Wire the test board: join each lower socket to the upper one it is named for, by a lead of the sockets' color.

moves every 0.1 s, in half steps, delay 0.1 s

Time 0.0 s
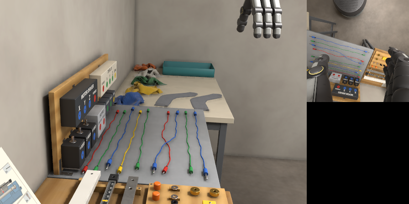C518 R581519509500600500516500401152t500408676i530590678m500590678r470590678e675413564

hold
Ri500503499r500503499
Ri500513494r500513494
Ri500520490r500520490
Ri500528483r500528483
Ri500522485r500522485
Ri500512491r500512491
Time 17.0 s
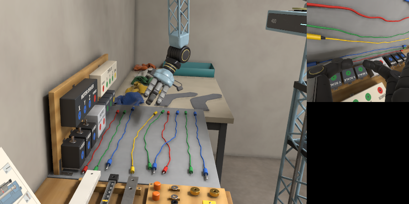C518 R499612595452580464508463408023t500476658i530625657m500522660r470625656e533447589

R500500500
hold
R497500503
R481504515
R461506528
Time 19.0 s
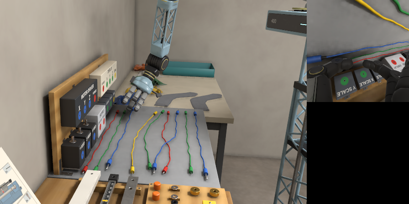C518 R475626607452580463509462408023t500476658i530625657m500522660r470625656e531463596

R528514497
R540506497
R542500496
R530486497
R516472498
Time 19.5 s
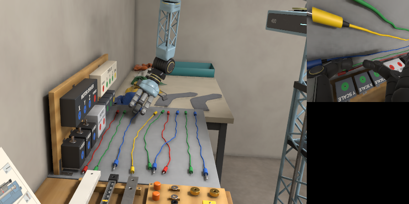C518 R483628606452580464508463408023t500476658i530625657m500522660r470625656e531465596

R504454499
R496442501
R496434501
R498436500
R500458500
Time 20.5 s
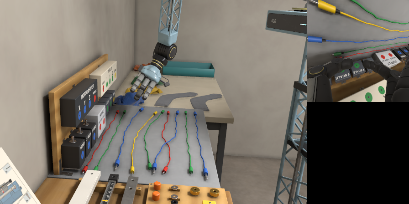C518 R484611607452580463508463408023t500476658i530625657m500522660r470625656e534448594

hold
hold
hold
hold
R497496470502486500500
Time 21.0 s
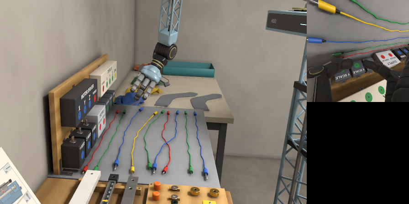C518 R484611606452580463508463408023t500476658i530625657m500522660r470625656e534448594

R496494439506472499500
R496492421508466498500
R497492418508464498500
R496490421508464498500
R495492419508464500500
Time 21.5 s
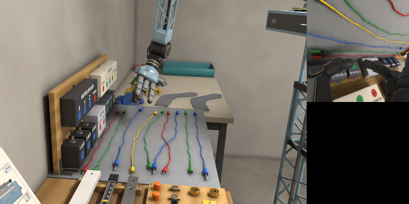C518 R484610590463582457532468411023t500476658i530625657m500522660r470625656e532446584

R497492417508464500500
R497492417508464500500
R497492418508464500500
R497492418508464500500
R495492419506464501500
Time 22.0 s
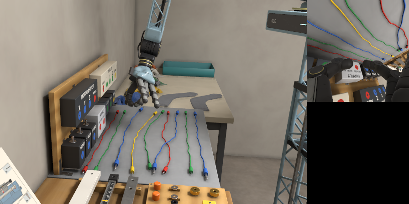C518 R483608568478586454560474424023t500476658i530625657m500522660r470625656e532444567

R495492419507464503500
R496492421507464503500
R495490419509464504500
R497492418507464504500
R497494417507464504500
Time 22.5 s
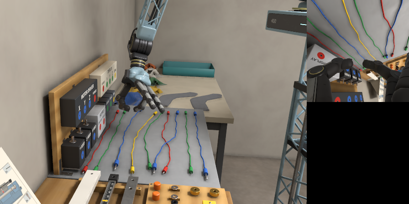C518 R482605546491589455583481447023t500476658i530625657m500522660r470625656e533442550

R495498417507466504500
R493500415507466504500
R492508412506464507500
R491514410506464507500
R490524412506468507500
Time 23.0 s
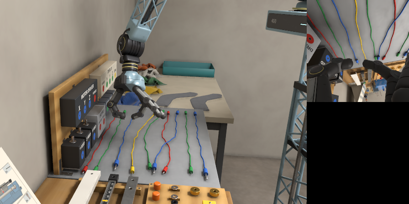C518 R480606523501591459596488476023t500476658i530625657m500522660r470625656e536444532

R487530417506470509500
R486536421504472509500
R484538424504476509500
R486538429504478507500
R488532439504480507500
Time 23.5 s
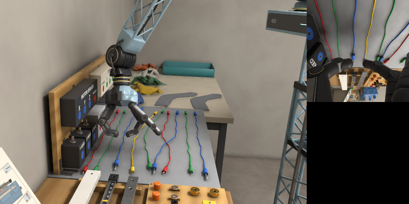C518 R476615501505593465600495502023t500476658i530625657m500522660r470625656e539455517

R494520464501488506500
hold
hold
hold
R499524486500508500500
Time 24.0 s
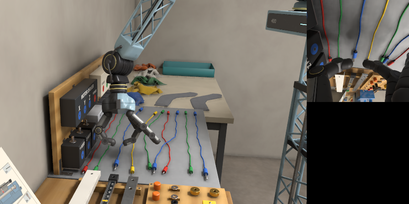C518 R475618495505594466600498510023t500476658i530625657m500522660r470625656e540461512

R496548476500514500500
R498558476500514500500
R495552481500510500500
R500542490
R501532498
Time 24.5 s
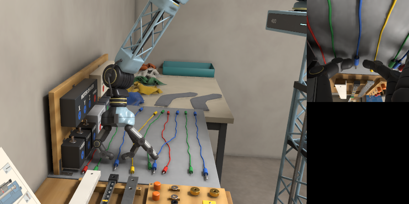C518 R474630490502594466600498500023t500476658i530625657m500522660r470625656e540470510

R500518500
hold
Ri500497503
Ri500496503
Rt500499501i500496504
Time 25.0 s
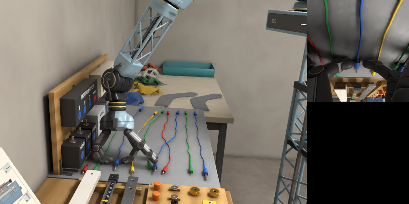C518 R474632490503594466600497500022t500476657i530627655m500522660r470625656e540474510

Ri500495504
Rt500499502i500495505
Rt500500501i500496503m500498500
R502508501t500504501i500497503m500495500
Ri500498502m500495500
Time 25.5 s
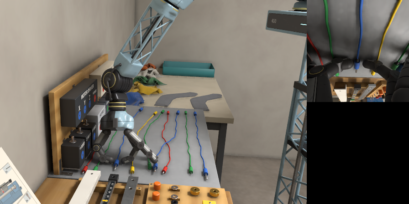C518 R474632490503594466600496500022t500476657i530626656m500521660r470625656e540474510

Rt500504501m500495500
Rt500503501m500495500
Rt500503501m500495500
Rm500495500
Rt500502499m500493497r500499501
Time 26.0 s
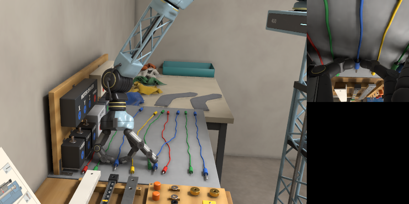C518 R474632490503594466600497500011t500481658i530627655m500514661r470625656e540474510

Rt500512493i500494505m500479487r500494505
Rt500520487i500491508m500468475r500493506
R502504501499500504500t500523485m500465472r500493506
R503488503t500523485i500493506r500492506
R501472506t500523485i500492507m500465472r500492506
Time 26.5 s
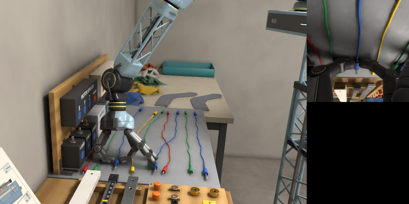C518 R474632490504594467600496500007t500482657i530625656m500512660r470618663e540474510

R498460509t500524484i500493506m500464471r500492506
R500460508t500521486i500492506m500467475r500492505
R499474504t500518489i500492506m500471480r500492505
Rt500515491i500492506m500475484r500492505
Rt500511494i500492505m500480488r500492505
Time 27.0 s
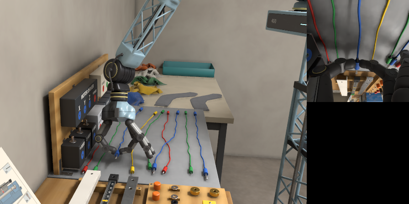C518 R474624492501594466600498500006t500483658i530613666m500512660r470606671e540466510

R500498500i500492505r500492504
R502496501500504500500i500492505r500496502
R507486504500516498500i500492504
R512476509501530498500i500495503r500499500
R515470513503538497500t500513493m500479487
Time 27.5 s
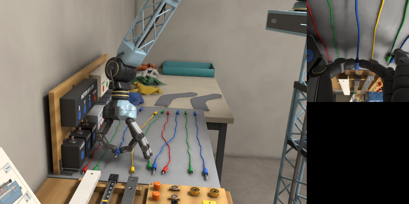C518 R475622492499594466600498492007t500482658i530601674m500512661r470598675e541464510

R517470512503540495500t500515491i500497501m500475484
R517474512503540493500t500518489i500499500m500472480r500498501
R516474515501538494500t500520487i500499500m500469477e510458500
R514476515500538492500t500522486i500498501m500466474e507466503
R512482518498538490500t500524484i500497501m500464470r500499500
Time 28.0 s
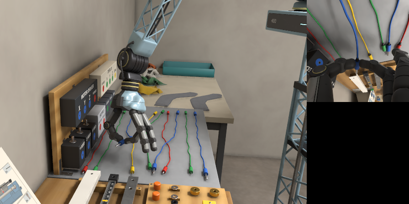C518 R479615496491595469590494457006t500483658i530598675m500512661r470595676e544452508

R512488518497536486500
R511490520494536485500i500498501
R511494522492534485500
R509496522489534486500
R508500525486534485500
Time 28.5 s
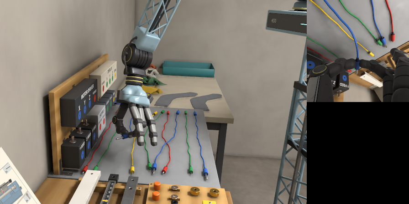C518 R482612501492594467569481430006t500483658i530595676m500512661r470594676e544447511

R506504525484534485500
R506508525482532486500
R506508525480530486500
R506510527478530487500
R504512528478530487500
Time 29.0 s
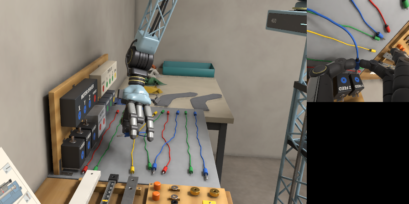C518 R484614507492589455541461418006t500483658i530595677m500512661r470594676e538448522

R502512526477530489500
R496512526475530491500
R491512525476532493500
R485514524476532495500
R476516520477532497500
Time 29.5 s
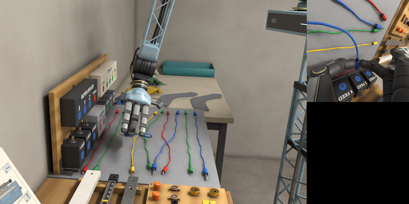C518 R483617514484578440513442420006t500483658i530595677m500512661r470594676e532454539

R461518517477530499500
R447522512482528500500
R444520507484524500500
R464512504490516500500
R486504503
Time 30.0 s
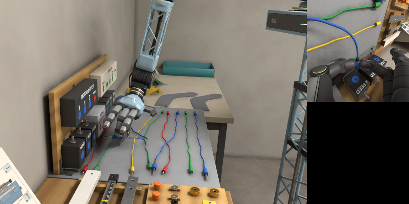C518 R471622517470568433493428431006t500483658i530595677m500512661r470594676e528465553

Rt500522485i500499500m500465472r500499500
Rt500519487i500497501m500468476r500496502
R498500499t500516490i500494502m500473481r500492503
R480500501490500500500t500513492i500494502m500477485
R464498502482498500500t500511494i500497501m500480488r500498501
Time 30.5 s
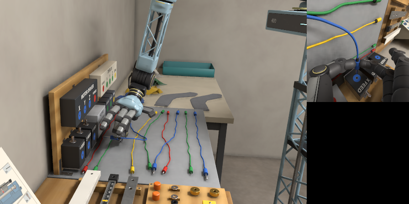C518 R470622517468567433493427432006t500483658i530591678m500512661r470589678e528466554

R463500507484498500500t500512492i500502499m500478486r500503499
R472500504r500505498
R482500500t500511493i500504499m500480488r500504498
R486500501i500503499r500503499
Ri500502499r500502499
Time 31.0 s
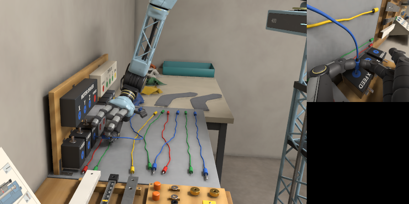C518 R462622517469560427493422438006t500483658i530592677m500512661r470592677e527473559

R497500503498500500500
hold
Ri500501500r500501500
R500498500t500513492m500479486
R500498500t500512494m500480488
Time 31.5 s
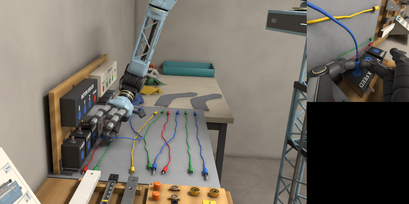C518 R462622517469560426494421439006t500483658i530594677m500512661r470594676e527474560

R494500501
R488500501
R484500502t500512493
R482500502t500513492m500478486
R480500503t500515491m500475483
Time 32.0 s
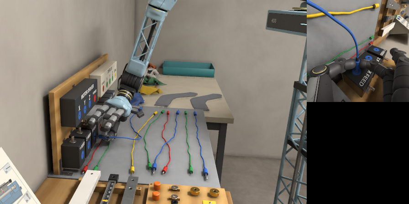C518 R459622518469560426494421439006t500483658i530594677m500512661r470594677e527475560

R482500502t500517489m500472480
R478498503t500519487m500469476
R474498504t500521485m500466473
R474498502t500524484m500463470
R478498503
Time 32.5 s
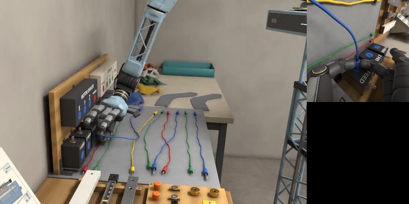C518 R456622518469560426494421439006t500483658i530594677m500512661r470594677e527477560

R482498502t500523484
hold
hold
R492498500t500512493m500479487
R500500500500500500500t500500501m500499500
R502500500t500499500m500500501
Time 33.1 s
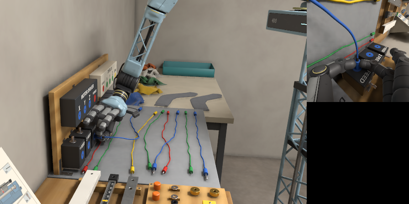C518 R455622518469560426494421439006t500483658i530594677m500512661r470594677e527477560

Rm500501500
Rt500499499
R502500500t500499499m500500499
R514494507t500495499i500502499m500504499r500502499
R528486514502500500500t500491500i500516491m500510498r500516492
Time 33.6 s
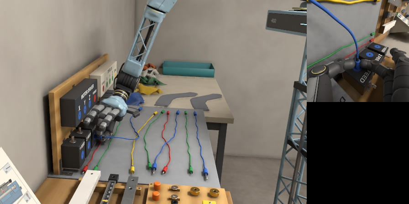C518 R456622518469560426494421439011t500481658i530594677m500515661r470594677e527477560

R541482515511502502500t500493500i500523487m500509499r500520488
R546482514523504501500t500497501i500523486m500505500r500521487
R549484507531504501500t500501500i500515489m500501500r500514490
R546488502537504502500m500499500r500511492
R544490502539506501500i500505496r500506495
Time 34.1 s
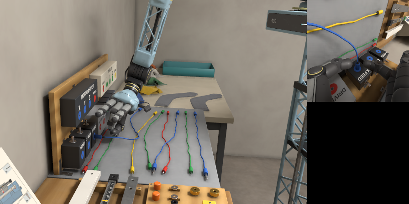C518 R467618522466571438493432427025t500475658i530619662m500523660r470620661e528463555

R542490505539508501500i500505496
R542490513537514500500i500504496
R538490522535518500500r500501499
R529488534528526498500i500503497
R523488544522532497500
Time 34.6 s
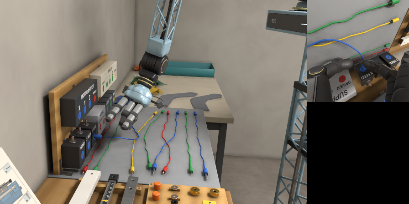C518 R477615526460586468483458411024t500476658i530621660m500522660r470624658e535447533

R514490552516534496500
R508492553511536495500r500502498
R504490552507538496500
R505490554505538497500
R505490554505538497500
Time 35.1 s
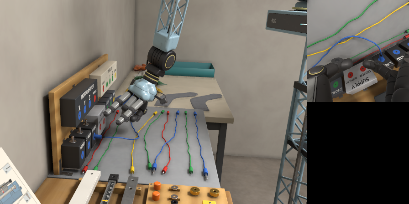C518 R480613540457590490453468418024t500476658i530623659m500522660r470623659e540442524

R505492554507538494500
R505492554507538494500
R505490554505538495500
R505490554505538495500
R505490554503536495500
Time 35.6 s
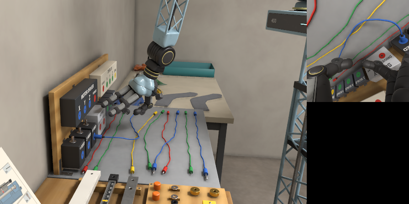C518 R482610555461592509426474438024t500476658i530623659m500522660r470623659e541439523

R504490552503536493500
R504490552503538493500
R504490552503538493500
R506490554503538493500
R504486577501546494500r500501499
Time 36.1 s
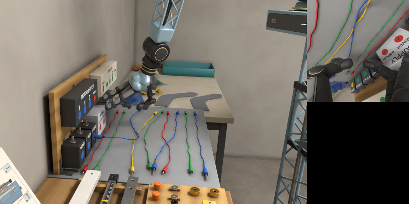C518 R484608565471593522410481460024t500476658i530623659m500522660r470627655e541437526

R500484600495560497500r500501499
R498482619490574500500r500498502
R498500509496500501500r500494507 B500500500
R493502497487500507500r500491509
R499512488r500490509
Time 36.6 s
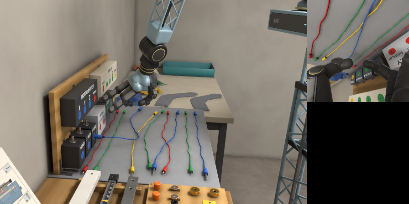C518 R485607567475591532415495448024t500476658i530623659m500522660r470630652e542440519

R498506509r500496504
R501500487r500499502
R513498466
R526498480
R532498505r500501499
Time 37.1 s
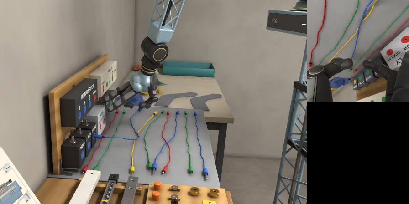C518 R486608565475593527410488459024t500476658i530623659m500522660r470624658e542439521

R537498510
R539496501
R540498495
R531498501
R517500502
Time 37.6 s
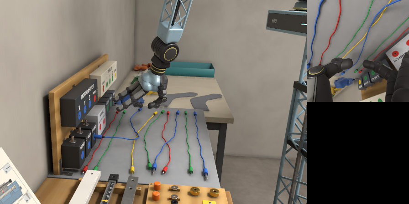C518 R496607567475593527409487460024t500476658i530623659m500522660r470623658e545437517

hold
hold
hold
hold
R496498517501486504500
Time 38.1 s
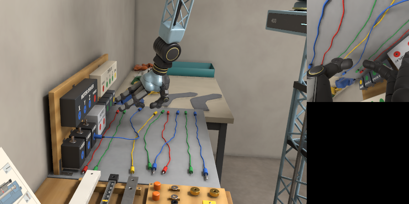C518 R497607567475593527409487460024t500476658i530623659m500522660r470623658e545437516

R491500535502470508500
R492500545500464508500
R492500545500464508500
R491500543498464509500
R491500543498464511500
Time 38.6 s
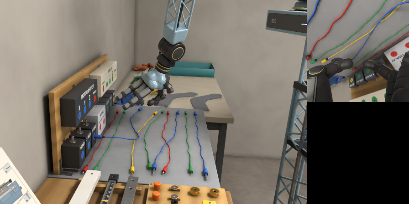C518 R495607576463591519424482437024t500476658i530623659m500522660r470623658e543439519

R491500543498464511500
R491500543498464509500
R489500543498464509500
R490502545496464509500
R492504545494464508500
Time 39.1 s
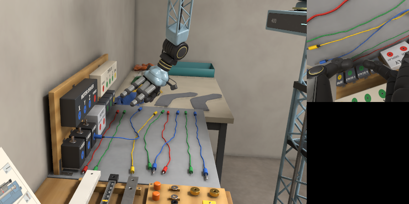C518 R492607587452588503451476416024t500476658i530623659m500522660r470623658e537444530

R490502545494464508500
R490504545494464508500e478532566
R490506545494464508500
R488510548492464508500
R489514552492466508500
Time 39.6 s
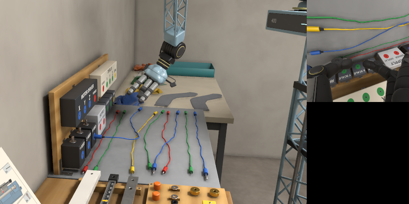C518 R489609598449584482483470406024t500476658i530623659m500522660r470623658e531452548

R490522554490466508500
R489526550489468507500
R493518534493482504500
R497506513497494503500
hold
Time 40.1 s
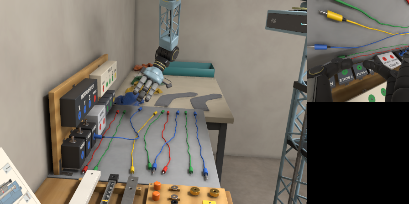C518 R487614609452580463508462408024t500476658i530623659m500522660r470623658e528464568

hold
R487520497
R474540496
R470548493
R474546494
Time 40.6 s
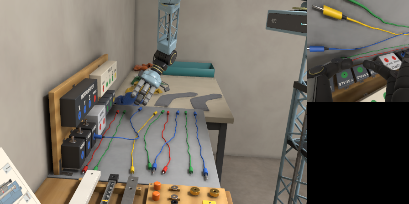C518 R484619608452579463509462408024t500476658i530623659m500522660r470623658e527468569

R487540497
R500534498
R510524498
R522516497e500514490
R533506499e500504490
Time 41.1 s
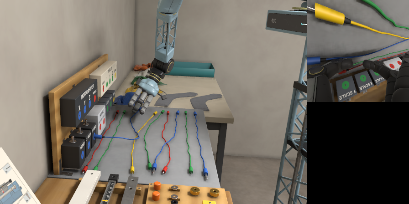C518 R482628607452579463509462408024t500476658i530623659m500522660r470623658e527476571

R540500497
R532490497
R522482499502502500500
R507470503503510497500
R499470504505518497500
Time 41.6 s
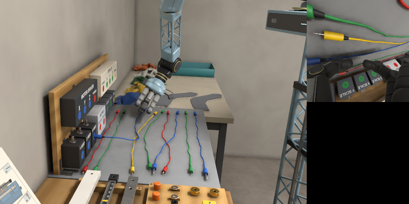C518 R490626607451580465507463407024t500476658i530623659m500522660r470623658e527475569

R498478509505526495500
R500488510507532494500
R502494510508536492500
R502496510508536492500
R505496511508536492500
